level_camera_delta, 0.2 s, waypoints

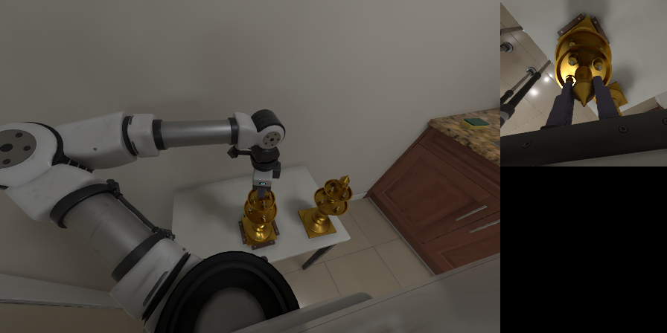R 37 433 295, 1 100 1, 12 -1 99, 27. Base. Head -14 48. Camera 748, 0 74 67, 100 0 0

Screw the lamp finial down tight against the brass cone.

R500500500500535500473 B500500500
